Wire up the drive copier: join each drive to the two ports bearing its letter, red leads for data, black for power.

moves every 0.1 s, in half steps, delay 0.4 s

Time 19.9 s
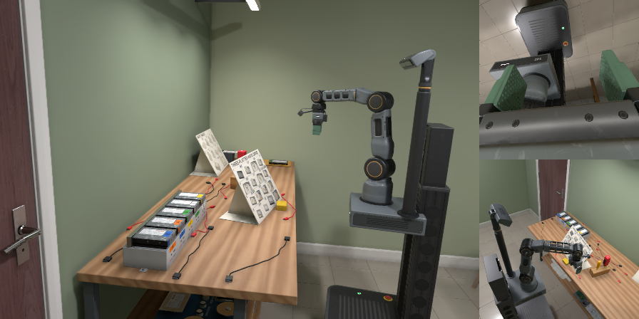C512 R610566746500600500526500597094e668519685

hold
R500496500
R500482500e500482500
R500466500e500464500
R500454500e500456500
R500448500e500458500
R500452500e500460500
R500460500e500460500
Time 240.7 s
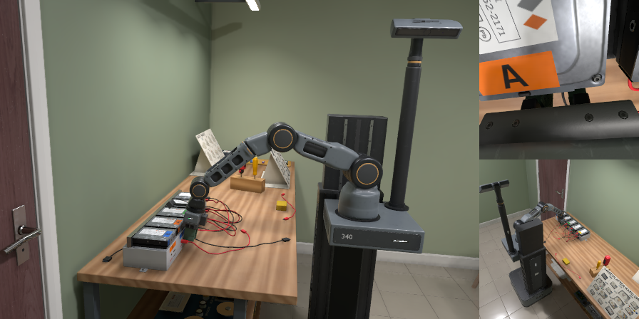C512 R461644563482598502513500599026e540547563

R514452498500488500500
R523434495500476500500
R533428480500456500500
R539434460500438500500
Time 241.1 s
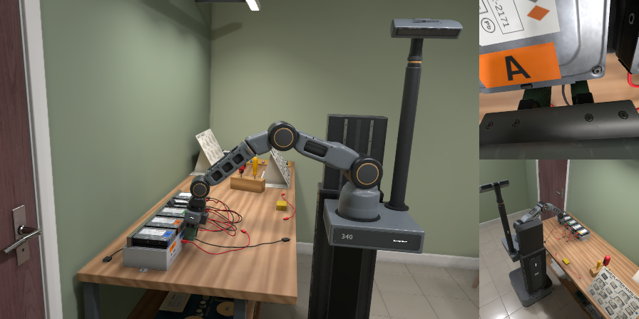C512 R462641563482598502512500599025e541545563

R537452442500430500500
R532468429500426498500
R528480427500424498500
R527486425500424498500
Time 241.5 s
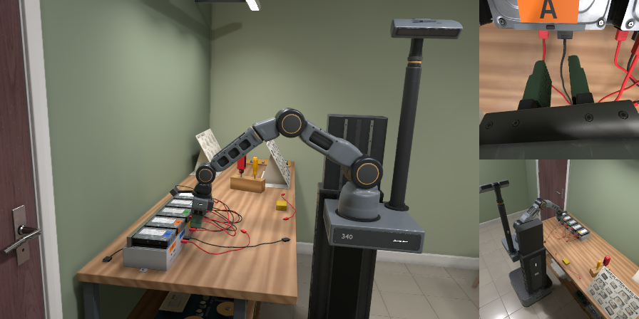C512 R468627559482598497481500598025e548531562

R527490423500424500500
R527490423498426500500
R527490421498426500500
R527490419500430500500
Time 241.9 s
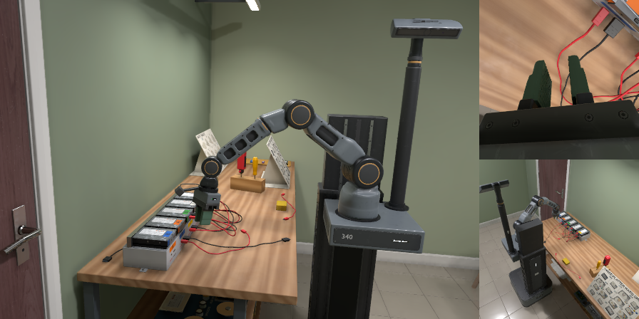C512 R475621543487598488431500572025e552526557

R527490421500442500500
R526492429500456500500
R518494448500476500500
R512496469
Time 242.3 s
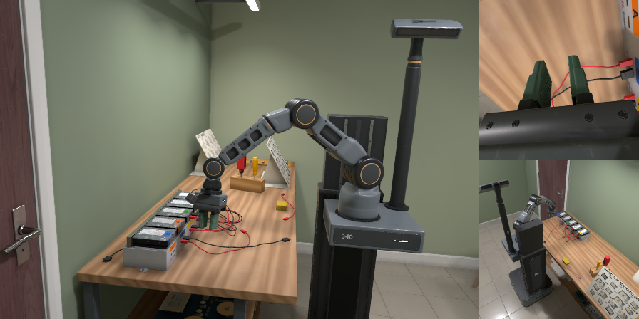C512 R481619525495598483403500525025e554526550

R506498487
R500498496
hold
R500500500
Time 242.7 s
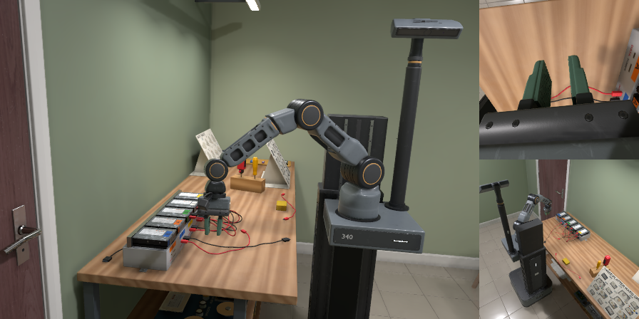C512 R486618513499598483400500504025e556526545

hold
B504500499
B512500498
B521500497
B529500496
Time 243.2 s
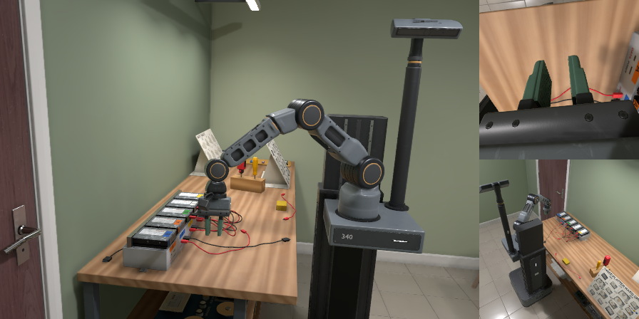C512 R486618513499598482400500504025e556526545

B537500495
B544500494
B550500493
R500500500500498500500 B556500492
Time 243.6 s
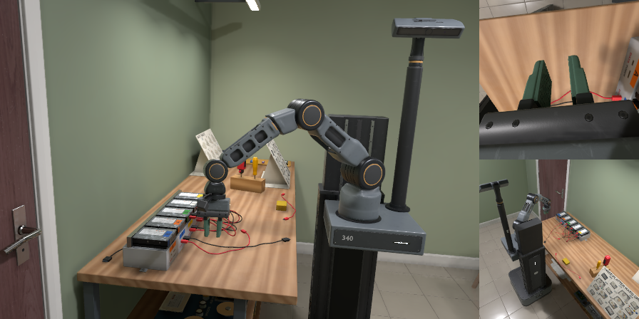C512 R485618507499598482400500505025e554526537

B562499492
B565499491
B567499492
B568500493
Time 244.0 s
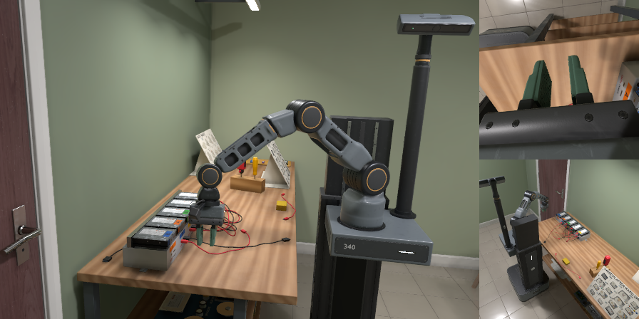C512 R480617490498598482400500506025e550526517

B570500492
B569499491
B568499490
B565499492
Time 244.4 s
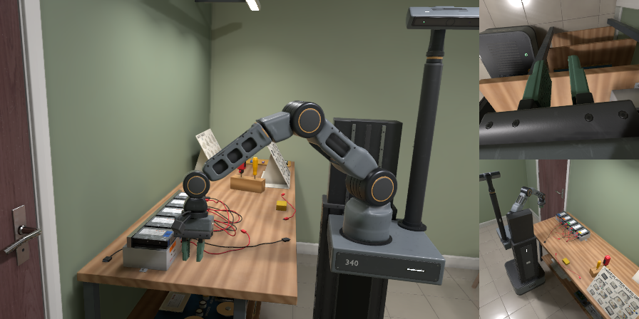C512 R474617465498598482400500509025e544526489

B561500493
B556500494
B550500494
B545500493
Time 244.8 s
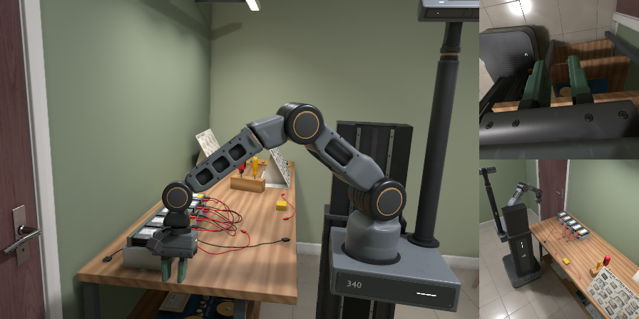C512 R466618439498598482401500511025e537526462

R500500500 B538500494
B530500496
B521500497
B513500498
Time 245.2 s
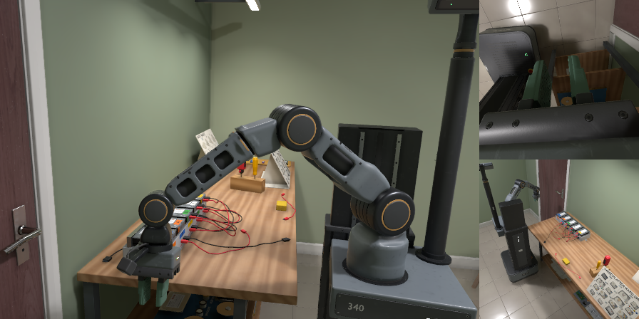C512 R459618418497598483401500513025e531526441

hold
B502500496
B504500491
B509500484
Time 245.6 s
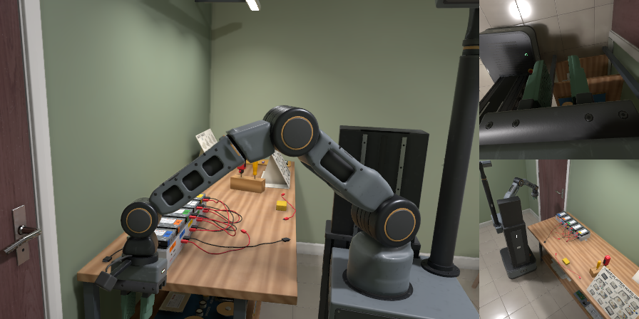C512 R456618408497598483401500514025e529526432

B512499478
R500500500 B515499471
R500500502 B518499466
B522499461
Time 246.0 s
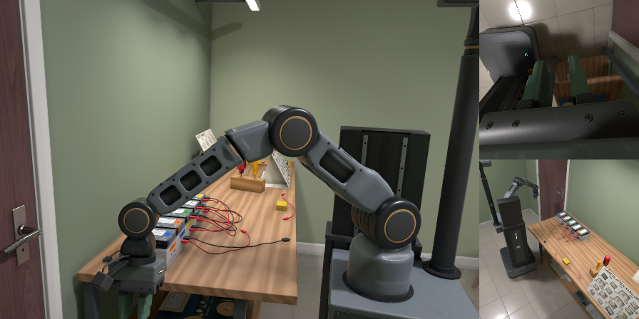C512 R454618409497598483401500516025e527526431

B525499455
B528498450
R500500502 B530498445
R500500502500502500500 B532498441
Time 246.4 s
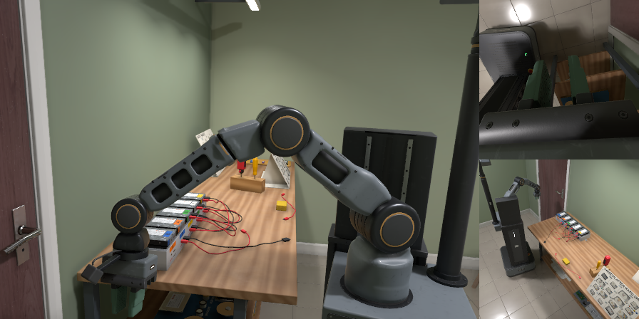C512 R448618415495598483403500525025e522526431

B535498438
B537497432
B539497428
B540497427
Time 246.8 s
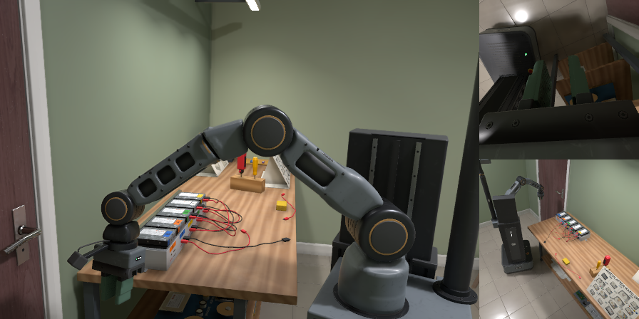C512 R439618427492598484409500541025e514526431

R500500502 B542497425
B543496420
B544496419
B545496419
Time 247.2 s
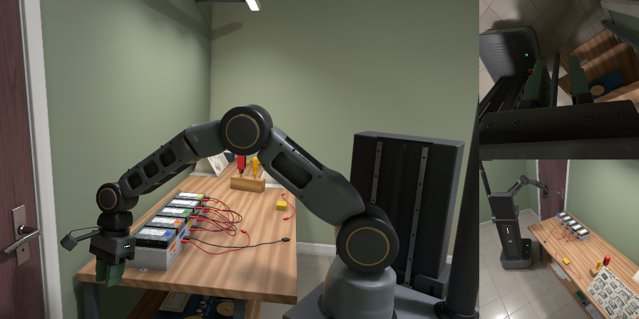C512 R429618445489598486420500560025e504526432

B545496420
B545496418
B545496417
B545496418
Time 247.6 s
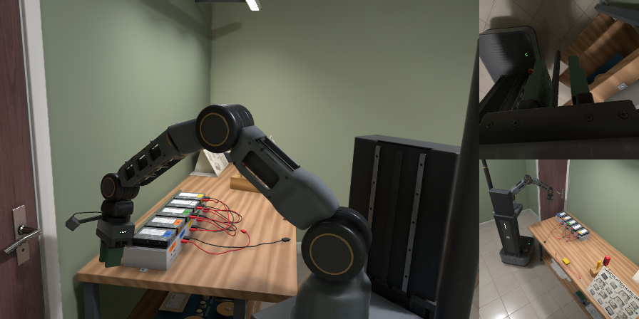C512 R424618468486598489437500578025e492526437

B544496420
B543496422
B542496423
B541496425
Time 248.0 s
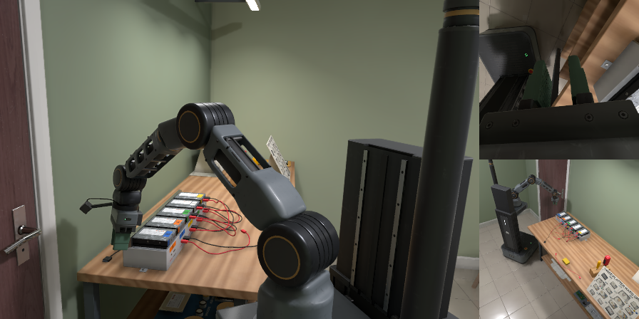C512 R424618492484598493459500591025e482526445

B539496429
B537497434
B536497438
R498500500 B534497441
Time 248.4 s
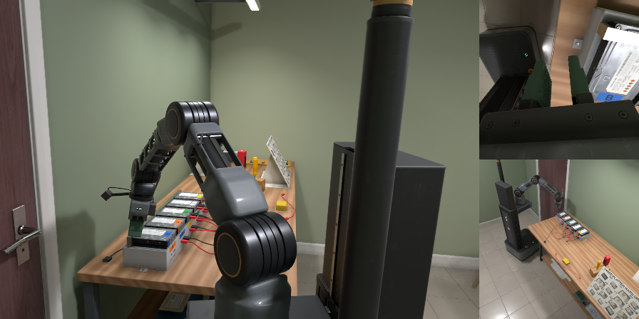C512 R430618514483598497483500599025e475526454

B531497446
B528498453
B525498460
B522498464
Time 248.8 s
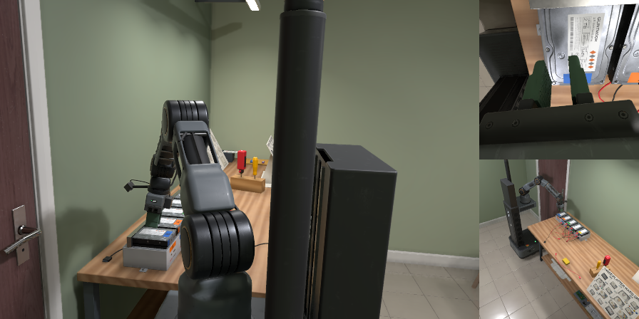C512 R439618532482598501504500600025e471526463

B519499469
B516499475
R498498498 B513499479
B510499483
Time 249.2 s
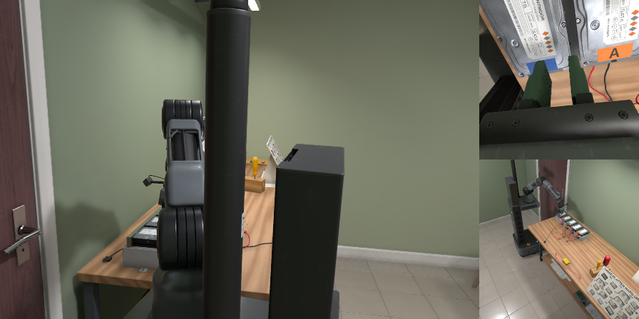C512 R449618544483598504520500598025e469526470

R498500500500498500500 B506499489
B503499494
hold
hold
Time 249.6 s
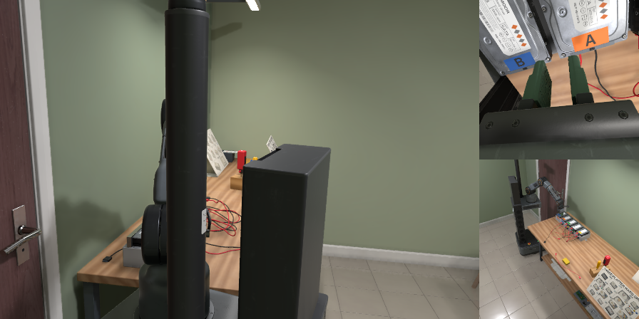C512 R453618549483598505528500596025e468526474

R500498500500500500512 B500500500
R496490500
R488482501500498500500
R466486500500488500500
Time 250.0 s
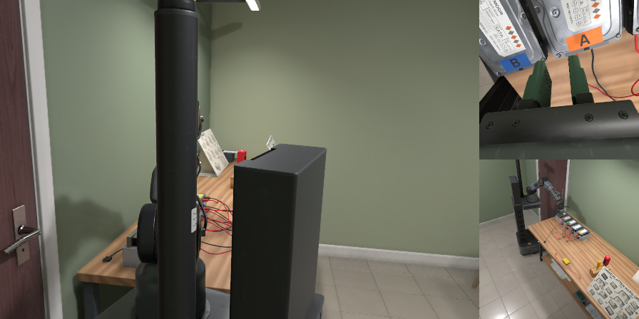C512 R454618550483598505528500596025e467526474

R439494501500474500500
R418504499500458500500
R408508498500446500500
R406508493500438500500
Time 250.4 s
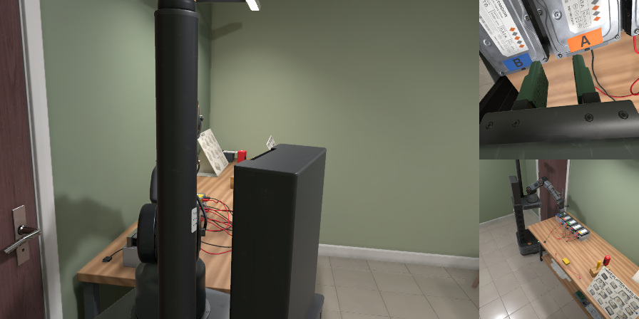C512 R452615550483598505526500596037e466525474

R411508488500434500500
R415508482500432500500
R418508477500430502500
R421508473500432502500
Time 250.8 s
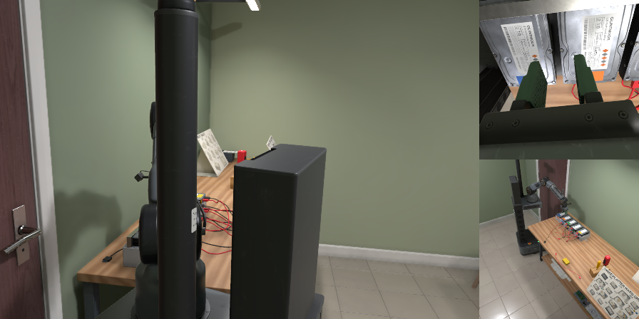C512 R434616550483598499492500600037e457530476

R423510471500432500500
R425520471500432500500
R429534472500434502500
R444558478500436502500
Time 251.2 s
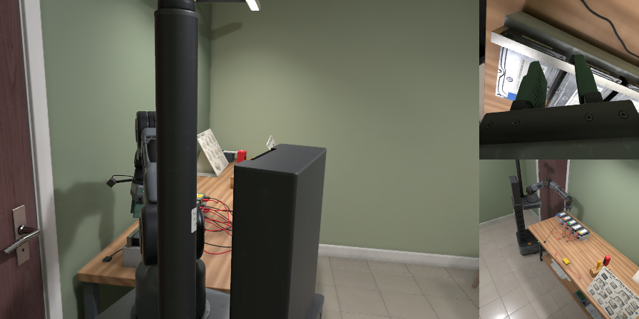C512 R415618545485598490443500582037e447536477

R462576484500442500500
R481580492500454500500
R496572498500466500500
R502552500500482500500
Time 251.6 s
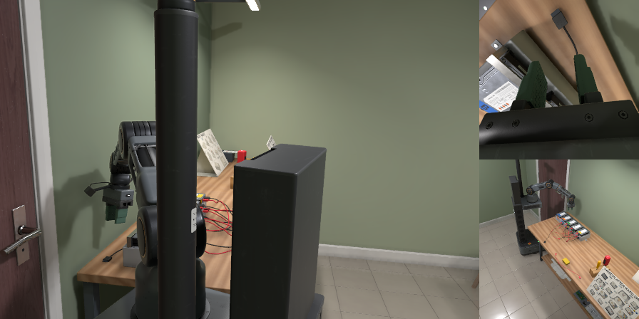C512 R399624539492598484410500544037e438545477

R500532500
R500514500
hold
hold
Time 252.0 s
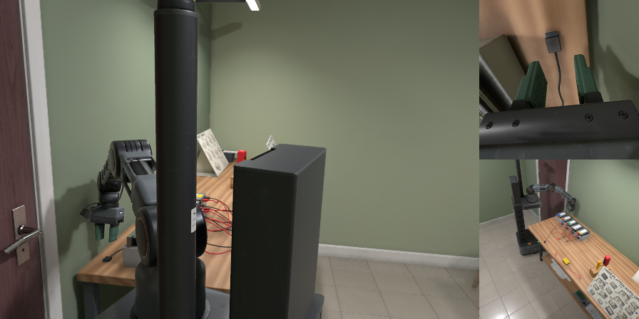C512 R396640537498598482401500513037e434556479

hold
hold
R502504500500502500494
R504510498
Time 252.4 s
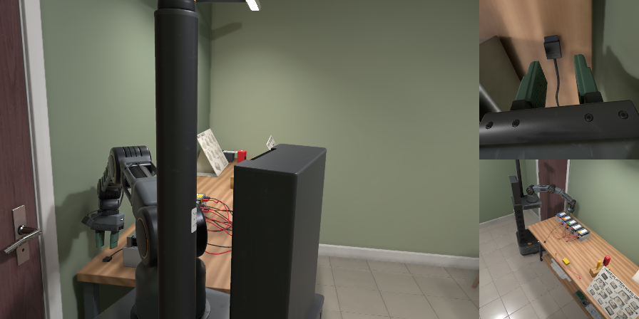C512 R395643537498598482401500512037e434557479

R508520497502502500500
R508528497504504500500
R506532499502504500500
R504532500
R504524500500502500500
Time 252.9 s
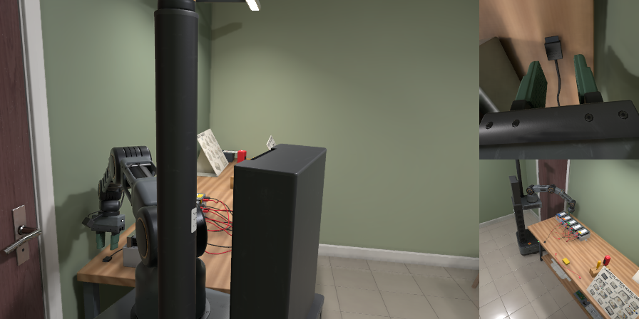C512 R396645537498598483401500514037e434557480

R502514500
hold
hold
R498500500500500500469
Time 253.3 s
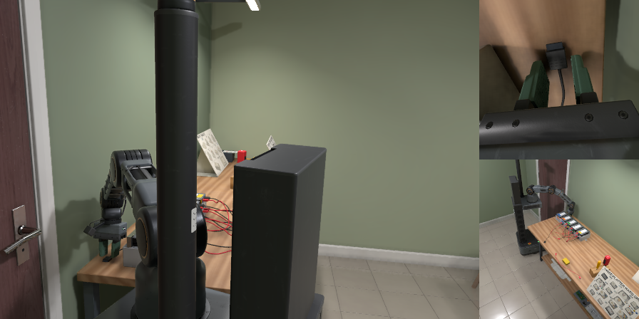C512 R398652537497599484401500516031e434560480

hold
hold
hold
hold
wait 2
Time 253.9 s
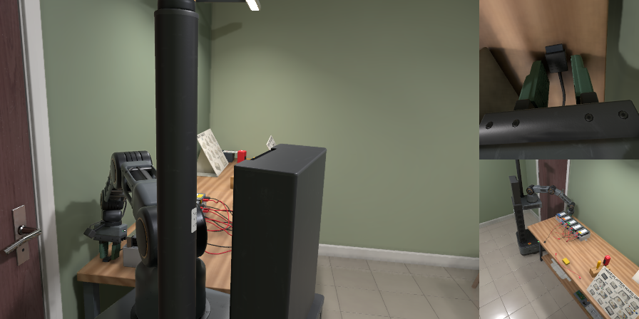C512 R397652537497599484401500516028e434561480

hold
R500488498
R500474496
R501450492
R500428486
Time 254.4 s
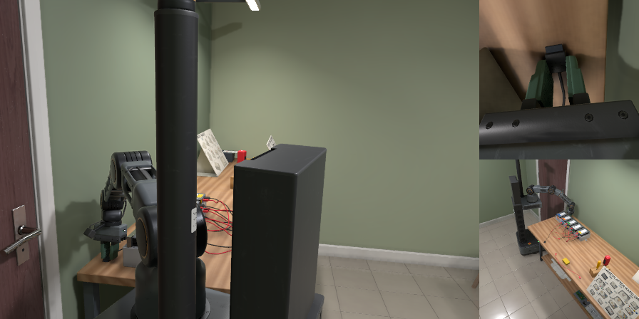C512 R397652537497599484401500516020e434561480

R499406478
R499396472
R500394464
R499394458
